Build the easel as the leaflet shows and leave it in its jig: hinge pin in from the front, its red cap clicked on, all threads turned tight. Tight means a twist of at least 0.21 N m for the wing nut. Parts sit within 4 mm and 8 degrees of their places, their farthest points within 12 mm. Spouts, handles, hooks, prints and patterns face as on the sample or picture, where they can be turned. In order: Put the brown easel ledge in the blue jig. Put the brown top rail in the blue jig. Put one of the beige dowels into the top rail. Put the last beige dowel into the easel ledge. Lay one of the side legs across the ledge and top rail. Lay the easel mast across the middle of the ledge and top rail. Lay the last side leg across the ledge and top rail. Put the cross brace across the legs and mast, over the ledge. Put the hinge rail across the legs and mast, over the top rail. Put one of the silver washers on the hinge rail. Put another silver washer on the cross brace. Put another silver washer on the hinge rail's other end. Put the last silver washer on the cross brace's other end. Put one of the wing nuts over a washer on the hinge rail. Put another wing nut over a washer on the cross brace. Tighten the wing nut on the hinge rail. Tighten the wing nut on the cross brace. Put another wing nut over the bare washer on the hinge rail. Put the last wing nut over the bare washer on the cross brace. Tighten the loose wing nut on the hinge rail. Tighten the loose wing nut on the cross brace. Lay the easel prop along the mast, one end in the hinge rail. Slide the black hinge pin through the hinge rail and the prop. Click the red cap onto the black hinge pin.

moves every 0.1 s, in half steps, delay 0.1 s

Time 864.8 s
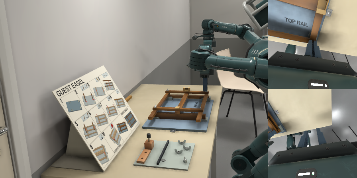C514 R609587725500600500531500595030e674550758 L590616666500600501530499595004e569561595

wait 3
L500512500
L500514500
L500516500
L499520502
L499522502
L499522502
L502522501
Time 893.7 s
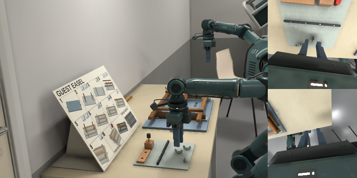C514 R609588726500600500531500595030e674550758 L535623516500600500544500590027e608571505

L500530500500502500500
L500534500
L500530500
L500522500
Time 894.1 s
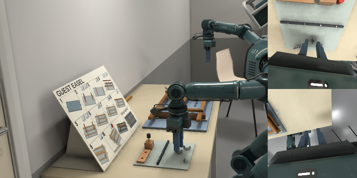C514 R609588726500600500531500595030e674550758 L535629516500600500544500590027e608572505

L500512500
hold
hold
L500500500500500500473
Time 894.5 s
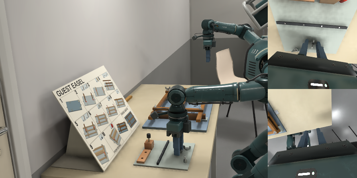C514 R609588726500600500531500595030e674550758 L535631516500600500544500590027e608572505

hold
hold
hold
hold
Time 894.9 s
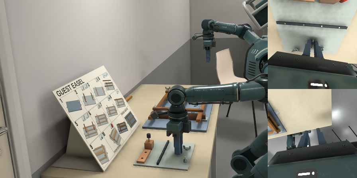C514 R609588726500600500531500595030e674550758 L535631516500600500544500590012e608572505

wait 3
R490502494500486500496 L500488500
R478502485500468500500 L501472503
R460504475500444500500 L498454514500494500500
R449506466500426500500 L496446531500488500500
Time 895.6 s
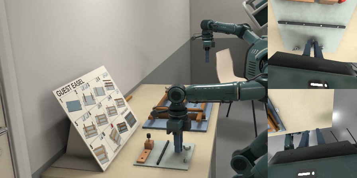C514 R606588723500600500515500599026e669549757 L535627516500600500544500590012e608571505

R443508464500418500500 L490454561500478500500
R442508463498416499500e438482481 L488470588500468500500e466488519
R442508461498414499500e438482477 L486476602500464500500
R442508461500416500500 L486478602500464500500
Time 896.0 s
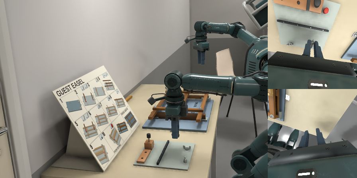C514 R592590715501600500449500586026e656545753 L532618534499600500523501597012e602569508

R442508461500416500500 L488480603501464498500
R442508463499414502500 L488480603501462498500
R443508464497414501500 L487480601500462500500
R444508462498414499500e442500468 L487480601500462500500
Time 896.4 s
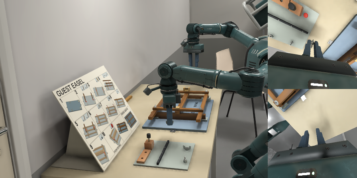C514 R582591707500600500411500546026e642545747 L529614553500600500499500600012e591568516

R442508461500416500500 L487480601500464500500
R442508461500416500500 L487480601502464501500e451482556
R443508464500414500500 L487478601502462501500
R443508464500414500500 L487478601500462500500
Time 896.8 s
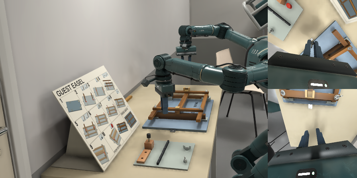C514 R568593698501600500403501478026e630546739 L526609577500600500469500595012e581565528

R442508461500416500500 L486480602500464500500
R442508461498416499500 L486480602500464500500
R443508464499416502500 L487478601500462500500
R444508462499414502500 L487484596500464500500
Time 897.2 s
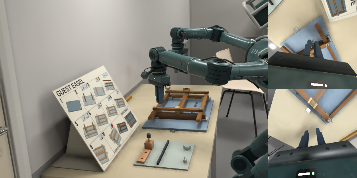C514 R557594691501600500429501430026e618549729 L523605596501600500447501585012e572562545

R444510462500414500500 L491508576501472503500
R446514463500418500500 L492534551501482503500
R457534472500436500500 L496538524500490500500
R471554482500456500500 L498526510
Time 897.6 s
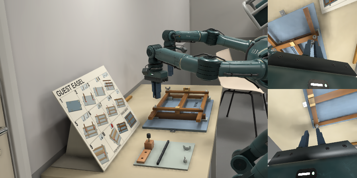C514 R545597683500600500481500402026e610553717 L521608611500600500433500574012e568563555

R486552492500478500500 L500514500
R497534497 L501508498
R502516501 L501506498
L500504500
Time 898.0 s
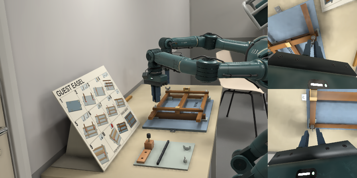C514 R543607681501600500495500400026e608557717 L521611611500600500432500573012e568564554

hold
R500500500
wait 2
L495504496
L489508491
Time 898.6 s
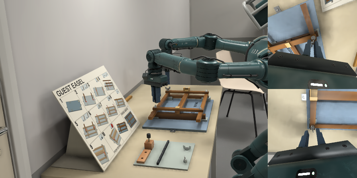C514 R543607681500600500495500400026e608557717 L520612611500600500432500574012e568564554

L489510491
L493508495
L498506499
L502506501
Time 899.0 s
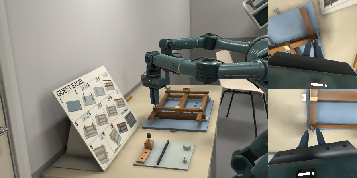C514 R543607681500600500495500400026e608557717 L519614610500600500432500573012e568565554

L502508501502500501500
L500508500
hold
hold
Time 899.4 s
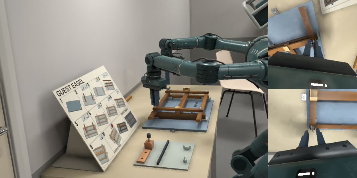C514 R543607681500600500495500400026e608557717 L519615610500600501432499573012e568566554

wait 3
L500504500
L500506500
hold
L500504500
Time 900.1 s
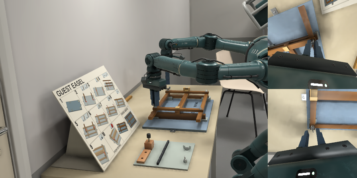C514 R543607681500600500495500400026e608557717 L519615610500600500432499573012e568566554

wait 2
R498508499e504498502
R499518497497500501500e504502506
R501526498
R502532501
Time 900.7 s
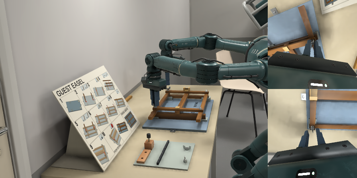C514 R543610681500600499495499400026e609558717 L519615610500600500432500573012e568566554

R500528500
R498522499
R500512500
hold
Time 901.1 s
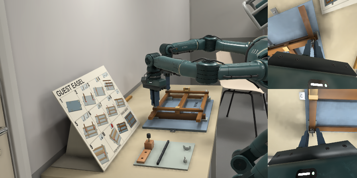C514 R543615681500600499495499400026e608561718 L519615610500600500432500573012e568566554

hold
R498500499500500500474
hold
R500500500
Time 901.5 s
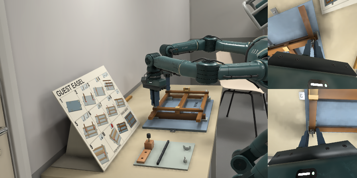C514 R543615681500600499495499400014e608561718 L519615610500600500432500573012e568566554

hold
hold
hold
R500500500500528500500 L500504500500520500500
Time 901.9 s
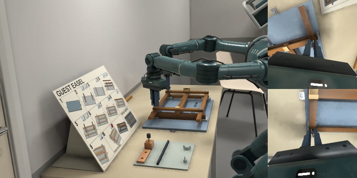C514 R543615681500600499493499400012e608561718 L519615610500600500433500574012e568566554

R500500500500558500500 L500504500500542500500
R500500500500584500500 L500504500500568500500
R499500502500602500500 L500504500500586500500
R499500502500612500500 L500504500500596500500
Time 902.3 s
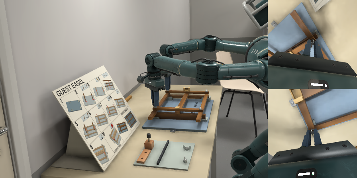C514 R543615681499600499434499425012e609560718 L519615610500600500479500598012e568567554

R500500500500614500500 L500504500500598500500
R500500500501614498500e500488496 L500504500502598501500e503496497
R500500500501612498500 L500504500502598501500
R500500500500612500500 L499504502500598500500
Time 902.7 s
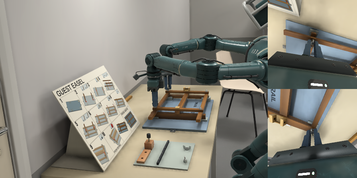C514 R543615681500600499400500499012e609558717 L519615610500600501549500587012e568566554

R500500500500612500500 L499504502500598500500
R500500500500614500500 L500504500500598500500
R500498500501614498500 L500504500500598500500
R500498500500614500500 L500504500500600500500
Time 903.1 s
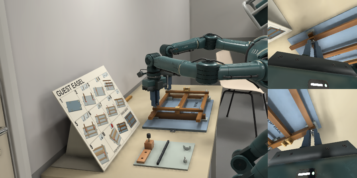C514 R543615681500600499432501574012e609557717 L519615610500600500594500534012e568567554

R500498500500614500500e502486496 L500504500500600500500
R500500500500612500500 L500504500500598500500
R498500499500614500500 L500504500500598500500
R498500499500614500500 L500504500500598500500
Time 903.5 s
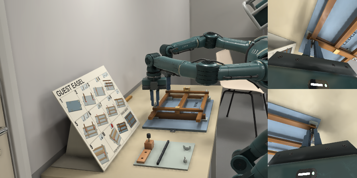C514 R543615681500600499509501600012e609555717 L519615610500600500593500464012e568567554

R500498500500612500500 L500504500500598500500
R500498500500614500500e502484494 L500504500500598500500
R500498500500614500500 L500504500500598500500
R500500500498614499500 L500504500502598501500
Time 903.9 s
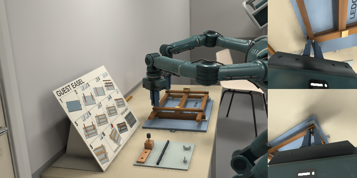C514 R543615681500600499580501560012e609552715 L519615610500600500547500412012e568567554

R500500500498612499500 L502504501500598500500
R500500500500614500500 L502504501500600500500
R501498498500614500500 L500502500500600500500
R501498498501614498500e501480487 L500502500500598500500e501496498
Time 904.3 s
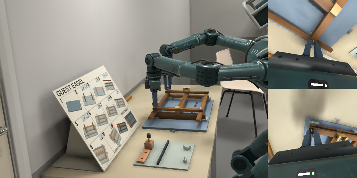C514 R543615681499600499600501492012e610550715 L519616610500600500486500401012e568568554

R500498500501610498500 L500502500500594500500
R500498500500594500500 L500502500500578500500
R500500500500572500500 L500502500500556500500
R500500500498542499500 L500502500500530500500
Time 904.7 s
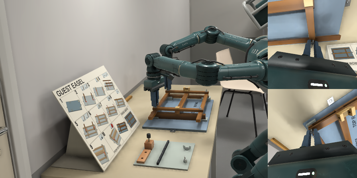C514 R543615681500600499569500428012e610546713 L519616610500600500432500426012e568567554

R500498500498516499500 L500502500500510500500
R500498500
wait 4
R498498499
hold
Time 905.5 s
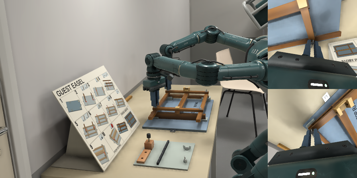C514 R543615681500600499567499425012e610546713 L519616610500600500431500428012e568567554

hold
R498500499500492500527 L500504500500492500527
R498500499500482500500 L500504500500482500500
R498500499500466500500 L500502500500464500500
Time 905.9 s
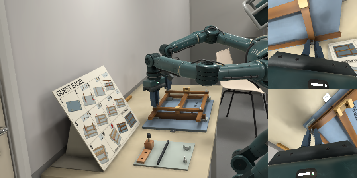C514 R542615681500600499573499432027e610547713 L519616610500600500438500422029e568568554

R500502500500448500500 L500498500500444500500
R502502501500422500500 L500498500500420500500
R502500501500402500500 L500500500500400500500
R500500500500392500500 L500500500500390500500
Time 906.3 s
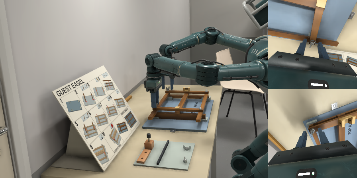C514 R542615681500600499597500476039e609549714 L519616610500600500486500401039e568568554

R500500500500388500500 L500500500500386500500
R500502500500388500500 L500500500500386500500e500494500
R500500500500388500500 L500500500501388498500
R500500500500388500500 L500500500500388500500
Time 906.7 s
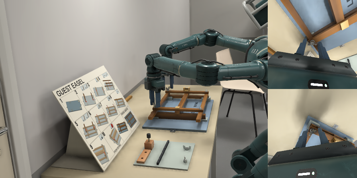C514 R542615681500600499583501555039e609552715 L519616610500600500564500423039e568567554

R500500500500388500500 L500502500500386500500
R500500500500388500500 L500500500500386500500
R500502500500388500500 L500500500500386500500
R500502500500388500500 L500500500500386500500
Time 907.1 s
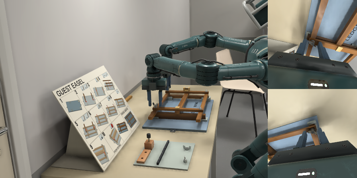C514 R542615681500600499505501600039e609554716 L519616610500600500600500506039e568567554

R500500500500388500500 L500500500500388500500
R500500500498388499500 L500500500500388500500e500494500
R500500500498388499500 L500500500500386500500
R500500500499388502500 L500500500500386500500
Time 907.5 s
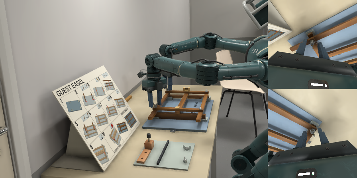C514 R542615681500600499438501579039e609557717 L519616610500600500571500571039e568567554

R500500500500388500500 L500500500500386500500
R500500500500388500500 L500500500500388500500
R500500500500388500500 L500500500500388500500
R500500500500388500500 L500500500500386500500
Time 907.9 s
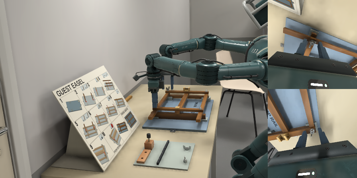C514 R542615681500600499400500497039e609558718 L519616610499600500484500599039e568567554

R500500500500390500500 L500500500500388500500e499494502
R500502500500388500500e502502501 L500500500501388498500
R500500500500388500500 L500498500501386498500
R501498498500388500500 L500500500500388500500
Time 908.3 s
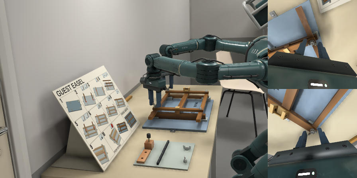C514 R542615681500600499427499432039e609559718 L519616610500600501422499563039e568566554

R501500498500388500500 L500500500500388500500
R500502500498390499500 L501500498500388500500
R499500502500392500500 L500500500501388498500
R499500502500412500500 L500500500501408498500
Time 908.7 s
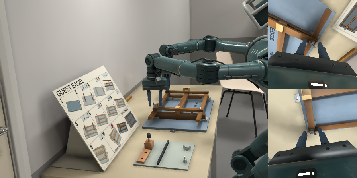C514 R542615681500600499499499400039e608561718 L519616610499600501401499486039e568566554

R500500500500434500461 L502502501500432500461e500494500
R500502500500458500500 L500502500500458500500
hold
R500500500500522500500 L500500500500522500500
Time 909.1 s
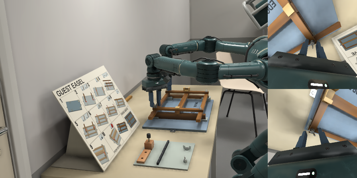C514 R542615681500600499530499405039e608562718 L519616610499600501411500455013e568566554

R500500500500560500500 L502500501500560500500
R500500500500588500500 L500500500500588500500
R500500500500606500500 L500500500500606500500
R500500500500612500500e501488498 L500500500499612502500
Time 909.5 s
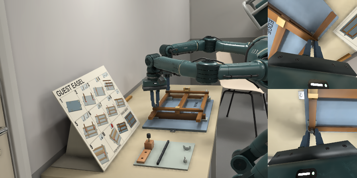C514 R542615681500600499474499403012e608561718 L519616610500600501400500510011e568566554

R501500498500614500500 L500500500499614502500
R501500498500612500500 L500500500500612500500
R501500498500612500500 L500500500500614500500
R501500498498612499500 L500500500500614500500
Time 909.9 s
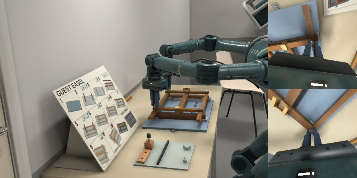C514 R543615681499600500407499463012e609559718 L519616610500600500449500586011e568567554

R499500497498614499500 L500500500500614500500
R499500497498614499500 L500500500502612501500
R499498497500614500500e500486496 L500500500502614501500e503494499
R498498499500614500500 L500500500499614502500
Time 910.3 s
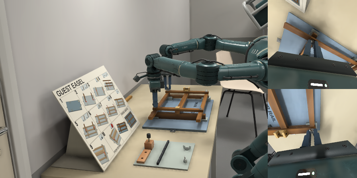C514 R543615681500600499406500535012e609558717 L519616610500600501519499598011e568567554

R498500499500614500500 L500500500499614502500
R498500499500614500500 L500500500502614501500
R498498499500614500500 L500498500502612501500
R498498499499612502500 L500498500500612500500
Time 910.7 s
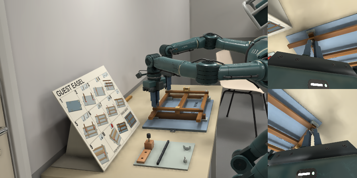C514 R543615681500600499463501593012e609556716 L519616610500600501586500552011e568567554

R498498499499614502500 L500500500500614500500
R498498499500614500500e504484495 L500500500500614500500
R498498499500614500500 L500498500500614500500
R497498501500612500500 L500498500500612500500
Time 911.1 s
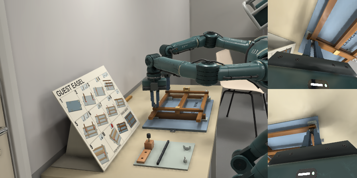C514 R543615681500600499553501585012e609553716 L519616610500600500592500462011e568567554

R499498502500614500500 L500498500502614501500
R499498502500614500500 L500500500500614500500
R499498502500612500500 L500500500500612500500
R499498502500614500500 L499498502500614500500
